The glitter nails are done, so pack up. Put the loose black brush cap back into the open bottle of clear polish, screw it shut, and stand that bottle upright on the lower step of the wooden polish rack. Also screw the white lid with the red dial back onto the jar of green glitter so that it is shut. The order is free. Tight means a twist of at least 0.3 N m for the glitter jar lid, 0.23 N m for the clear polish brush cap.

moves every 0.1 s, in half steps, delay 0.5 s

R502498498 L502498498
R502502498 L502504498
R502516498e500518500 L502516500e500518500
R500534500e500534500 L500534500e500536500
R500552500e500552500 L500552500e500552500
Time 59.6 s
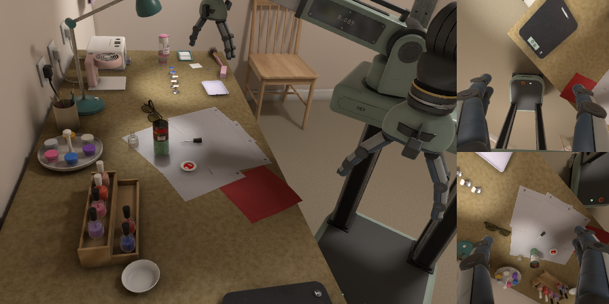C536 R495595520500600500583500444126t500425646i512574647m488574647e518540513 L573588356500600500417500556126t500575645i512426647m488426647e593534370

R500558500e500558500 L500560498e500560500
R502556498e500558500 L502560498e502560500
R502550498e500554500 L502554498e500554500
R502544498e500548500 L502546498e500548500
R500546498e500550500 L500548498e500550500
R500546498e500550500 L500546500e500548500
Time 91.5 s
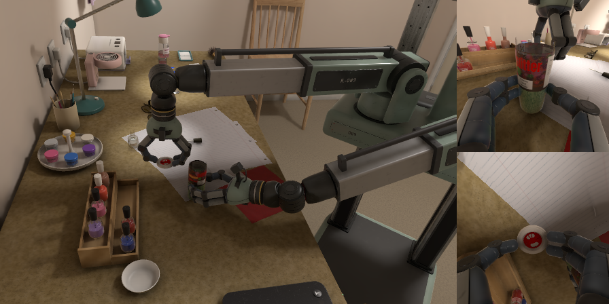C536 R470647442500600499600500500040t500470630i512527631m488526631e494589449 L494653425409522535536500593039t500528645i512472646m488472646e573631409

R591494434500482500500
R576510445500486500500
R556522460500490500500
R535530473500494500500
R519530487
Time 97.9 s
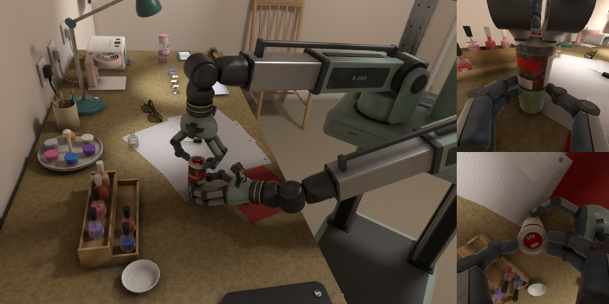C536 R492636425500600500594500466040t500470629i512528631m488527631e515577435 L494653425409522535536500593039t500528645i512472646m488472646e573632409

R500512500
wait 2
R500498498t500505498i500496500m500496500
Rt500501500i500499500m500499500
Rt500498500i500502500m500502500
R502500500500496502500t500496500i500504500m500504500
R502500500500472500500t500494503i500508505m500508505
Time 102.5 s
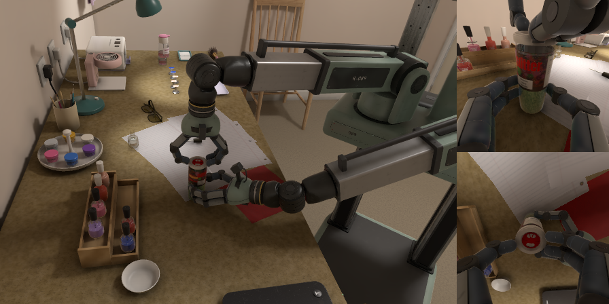C536 R493635425500600500599500515039t500468630i512525631m488524631e516577435 L494653425409522535536500593039t500528645i512472646m488472646e573631409

R500502496500618500500
R500502496500626500500t500514495m500488495
R500502498500630498500
R498502498498630498500t500515494i500487494m500487494
R498502500498630500500
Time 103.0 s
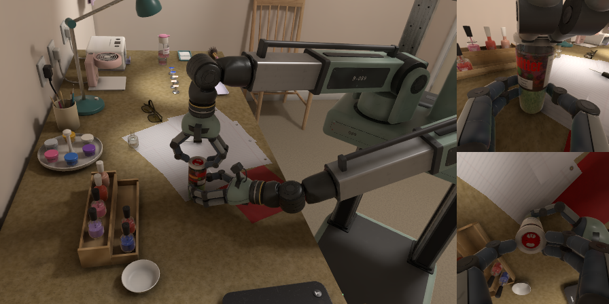C536 R493636425499600500598501480039t500468630i512525631m488524631e517577435 L494653425409522535536500593039t500528645i512472646m488472646e573631409

R498502500498630500500t500516494i500486494
R500502500498630500500
R500502500498630500500t500517493i500485493m500486493
R500502500498630500500
R500502502500630500500t500518492i500484492m500485493
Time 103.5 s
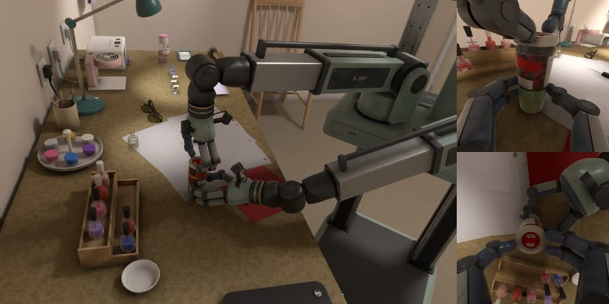C536 R493636424499600500546501411039t500468630i512525631m488524631e516577434 L494653425409522535536500593039t500528645i512472646m488472646e573631409

R500502502500632500500
R500502502498632500500t500519492m500484493
R500502502498630500500
R502502502498630500500
R502502502500630500500t500520491i500483492
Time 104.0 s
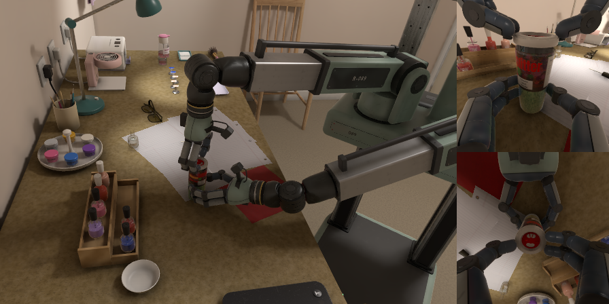C536 R492636425499600500458500409039t500468630i512525631m488524631e516577434 L494653425409522535536500593039t500528645i512472646m488472646e573631409

R504502502500630500500
R504502500500628500500
R504502500500618502500
R504502500500604502500
R502502500500584500500
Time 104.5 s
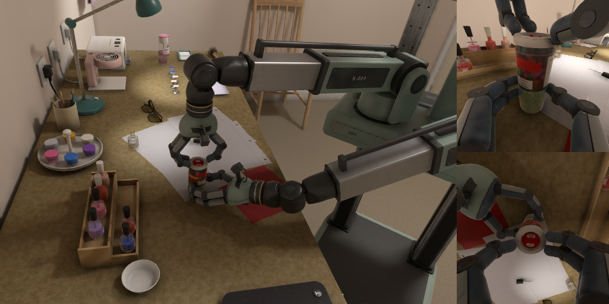C536 R492636425500600500402500478039t500468630i512525630m488524630e515577435 L494653425409522535536500593039t500528645i512472646m488472646e573631409

R502502500498568500500
R502500498500554500500
R502502498500544500500
R502502498500538500500
R502502498500536500500
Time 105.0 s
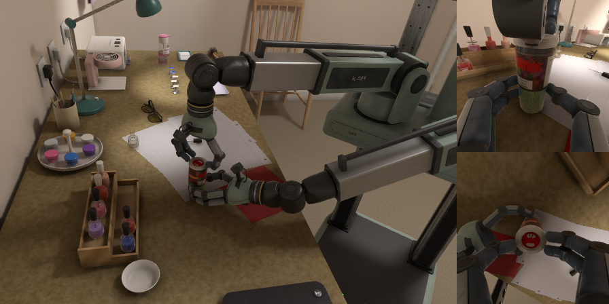C536 R493636426499600501418499557039t500468630i512525630m488524631e516577435 L494653425409522535536500593039t500528645i512472646m488472646e573631409

R502502498500536500500
R502502498500536500500
R502502498500536500500
R502502498500536500500
R502502498500538500500
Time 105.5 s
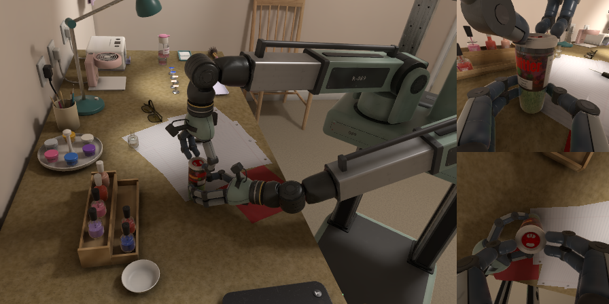C536 R493636426500600500441500581039t500468630i512525630m488524631e516577436 L494653425409522535536500593039t500528645i512472646m488472646e573631409

R502500498500536500500
R502502498500530502500
R502502498500522502500
R500502498500518500500
R500498500500500500500 L500498500500500500500
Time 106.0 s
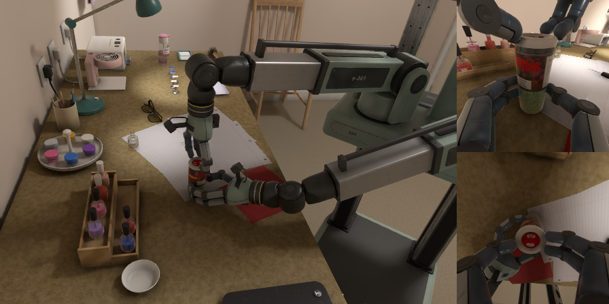C536 R493636426500600500465500594039t500468630i512525630m488524631e516577436 L494653425409522535536500593039t500528645i512472646m488472646e573631409

hold
hold
hold
R502498498
L502498498t500472489m500526491
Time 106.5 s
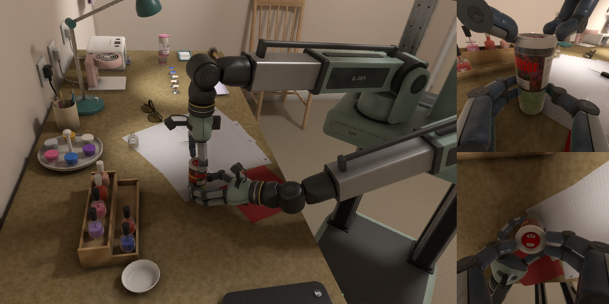C536 R493636426500600500481500598039t500468630i512525630m488524631e516577436 L494653425409522536537500593038t500527644i512471647m488472647e573631408

Lt500486496i500513497m500513497
Lt500501500i500499500m500500501
Lt500502500i500498500m500498500
Lt500504500i500496500m500496500
Lt500511500i500489499m500489499
Lt500522500i500481499m500481499
Lt500517501i500485500m500485500
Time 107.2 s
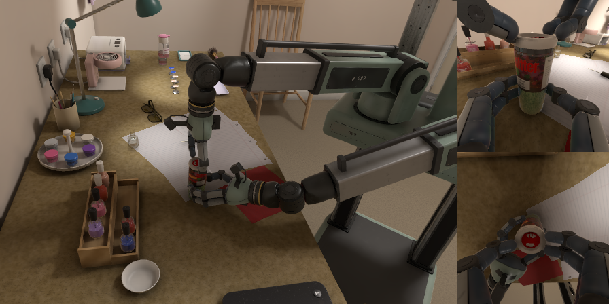C536 R493636426500600500478500598039t500468630i512525630m488523631e516577436 L494653425409523536537500593039t500528644i512471647m488471647e572631408

Lt500510501i500491500m500491500
Lt500502500
hold
hold
hold
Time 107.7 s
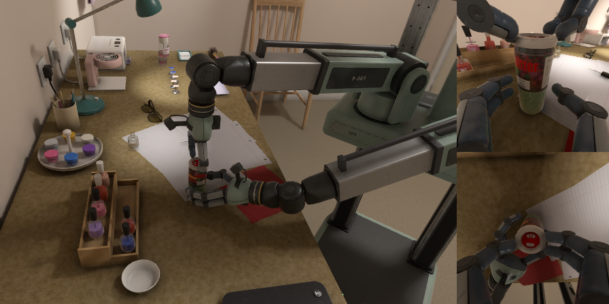C536 R493636426500600500478500598039t500468630i512525630m488523631e516577436 L494653425409523536537500593070t500544645i512457647m488457647e573631408

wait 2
L510492496
L524484491
L543474482
L559464476
L569458473
L573456471
R500488500 L569460473
R500470502 L563464475
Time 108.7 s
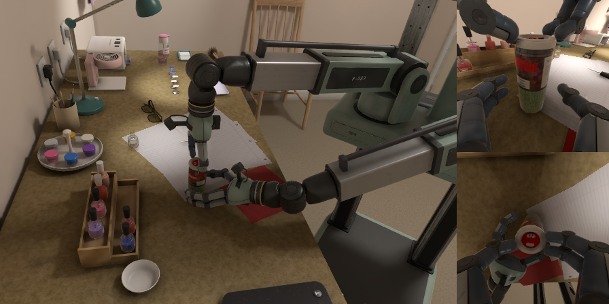C536 R493636426500600500478500598039t500468630i512525630m488523631e516577436 L495653424409523536537500593080t500549645i512452647m488452647e574631408

R487458521500504500500 L553468478
R472458549500508500500 L543472482
R455466576500514500500 L529480487
R444478596500518500500
R438486606500520500500
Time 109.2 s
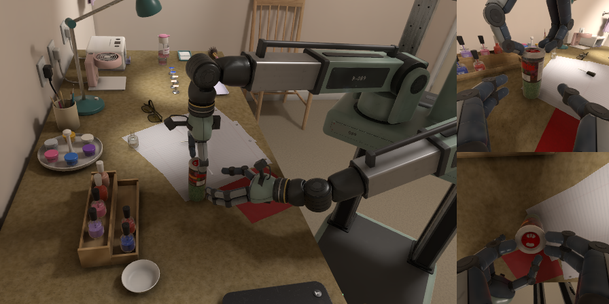C536 R493636426500600500478500598039t500468630i512525630m488523631e516577436 L508645419409523536536500593080t500549645i512452647m488452647e587624404

R435492609502520500500
R436496607502520500500
R440500604502518500500
R444502594500516500500
R451506584500514500500
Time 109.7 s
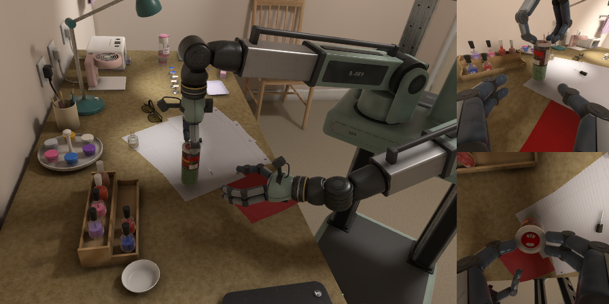C536 R488629434500600500483500599039t500468631i512525630m488523631e511571444 L516640416409523536536500593080t500549645i512452647m488452647e595619402

R461512564500512502500
R474522547502510502500
R485526527 L502498498
R493526514
R498518504
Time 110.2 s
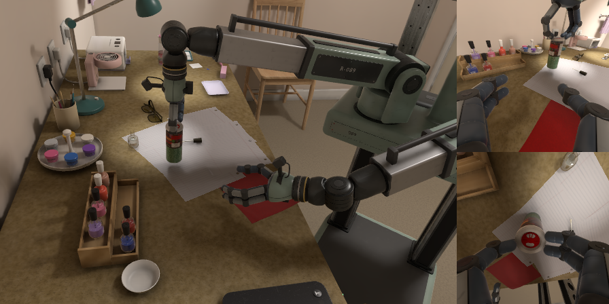C536 R474629458500600500498500600039t500468631i512525630m488523631e498571462 L517640416409523536537500593080t500549645i512452647m488452647e595619402

hold
hold
hold
hold
Rt500521489m500485493
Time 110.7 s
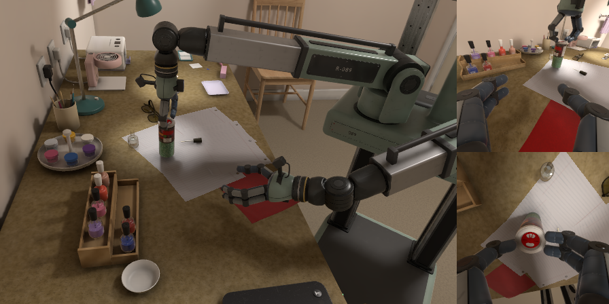C536 R468633467500600500504500600039t500468631i512525630m488523631e493575470 L517640416409523536537500593080t500549645i512452647m488452647e595619402

hold
R502502500
R502506500
R502510500
R502508498
R502496498
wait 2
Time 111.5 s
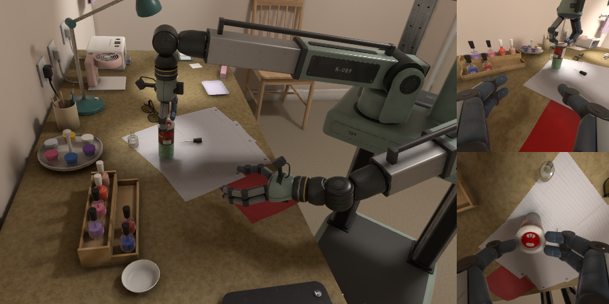C536 R467635468500600501504499600039t500468631i512525630m488523631e493576470 L517640416409523536537500593080t500549645i512452647m488452647e595619402

hold
hold
hold
Rt500513495i500490496m500491497
Rt500502499i500498499m500498499
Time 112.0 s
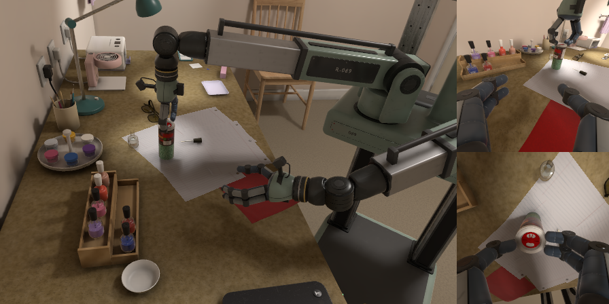C536 R468636468500600500504500600039t500468630i512525630m488523631e493577470 L517640416409523536537500593080t500549645i512452647m488452647e595619402

Rt500498503i500502500m500502500
Rt500496506i500504500m500504500
Rt500493510i500511505m500512503
Rt500487513i500513512m500518513
Rt500493508
Rt500498502i500506507
Rt500498500i500504504
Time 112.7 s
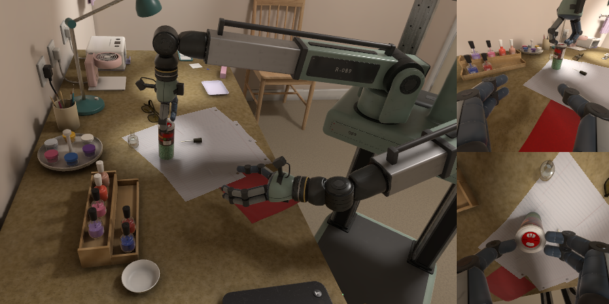C536 R468635468500600500504500600040t500467632i512525630m488524631e493576470 L517640416409523536537500593080t500549645i512452647m488452647e595619402

hold
Rt500501498i500501501m500499500
Rt500502498
hold
hold
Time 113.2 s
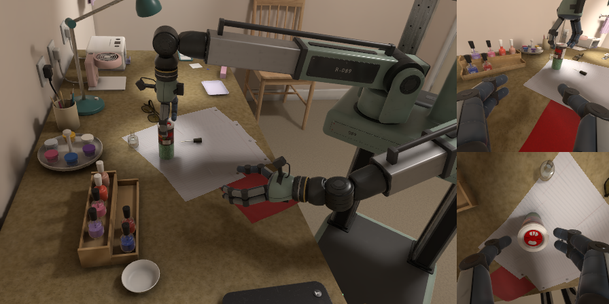C536 R468636468500600501504500600067t500457644i512540642m488543644e493576470 L517640416409523536537500593080t500549645i512452647m488452647e595619402

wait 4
R500492500
R502480500
R504462502
R510448506
R515442513
R521444519
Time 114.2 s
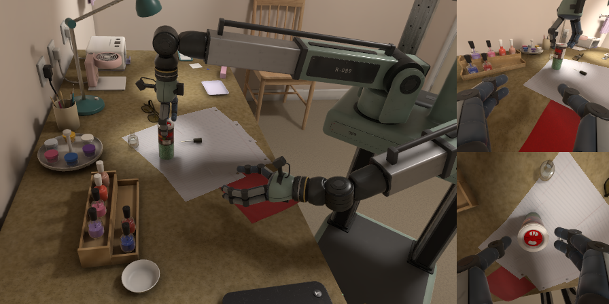C536 R468636468500600501504499600068t500457643i512542644m488542644e493576470 L517640416409523536537500593080t500549645i512452647m488452647e595619402

R521456519
R515472513
hold
hold
hold
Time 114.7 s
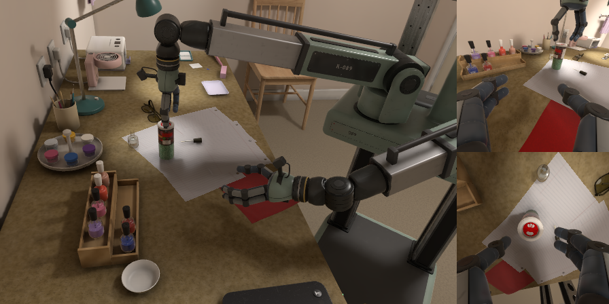C536 R469628469500600501504500600068t500457643i512542644m488542644e494571471 L517640416409523536537500593080t500549645i512452647m488452647e595619402

hold
Rt500497501i500503501m500503501
Rt500487505i500513504m500512504
Rt500479505i500519504m500519504
Rt500473501i500526501m500526501
Rt500481499i500517500m500517500
Rt500489498i500513499m500513499
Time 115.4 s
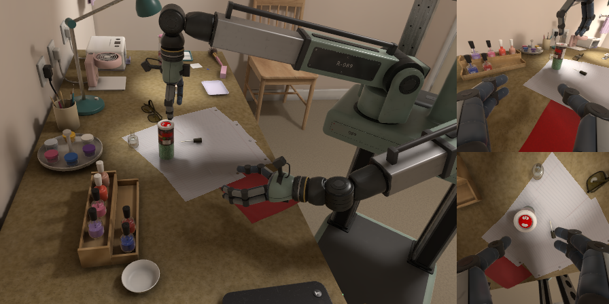C536 R471623471500600501504500600068t500457643i512542644m488542644e496566473 L517640416409523536537500593080t500549645i512452647m488452647e595619402

Rt500495499i500506499
Rt500498499
Rt500502500i500497500m500497500
R508498500500488500500t500512500i500488500m500488500
R518500505500474500500t500512500
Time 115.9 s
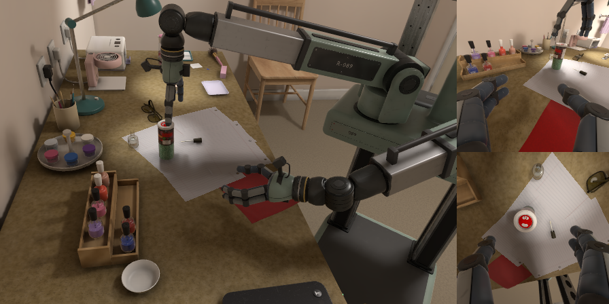C536 R471623471500600501504499600125t500428646i512570647m488570647e496566473 L517640416409523536537500593080t500549645i512452647m488452647e595619402

R532504507500454500500t500511499i500490499m500490499
R542506512500438500500t500507499i500490499m500490499
R551508514500424500500t500506500i500489500m500489500
R557510516500412500500t500505500i500488500m500488500
R559512516500406500500t500506500i500488500m500488500
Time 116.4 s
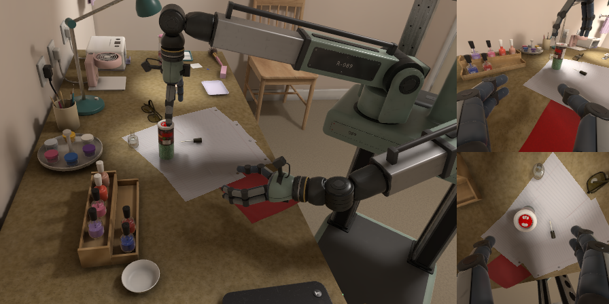C536 R472623471500600500501500600117t500432646i512566647m488566647e496566473 L517640416409523536537500593080t500549645i512452647m488452647e595619402

R561512517500404500500t500507500i500488500m500488500
R559512516500404498500t500508500i500488500m500488500
R557512516500404498500t500509500i500488500m500488500
R551512518500404498500t500509500i500488500m500488500
R545512518500402500500t500509500i500489500m500488500
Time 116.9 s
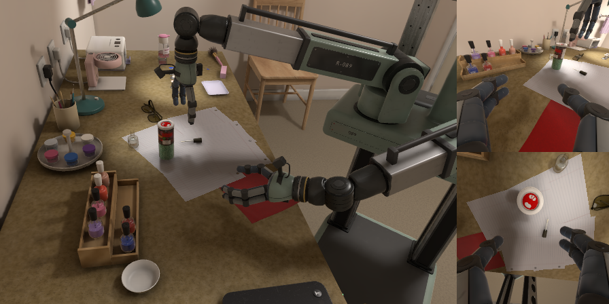C536 R481625474499600500454500589089t500444646i512550647m488550647e505568475 L517640416409523536537500593080t500549645i512452647m488452647e595619402

R537512518500402500500t500509500i500495500m500495500
R529512517500402500500t500512500i500495500m500495500
R521512515500404500500t500512500
R515512515500404500500t500502500
R509512516500404500500t500510498i500490498m500490498
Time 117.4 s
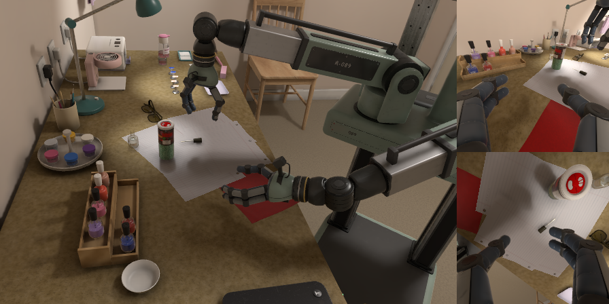C536 R492628478500600500408500540060t500456646i512532647m488532647e516571479 L517640416409523536537500593080t500549645i512452647m488452647e595619402

R501512516500402500500t500502500i500499500m500499500
R493512516500402500500t500512497i500493498m500493498
R487512515502402500500t500501501i500504501m500504501
R481512515502404500500
R477512515500404500500i500505501m500505501
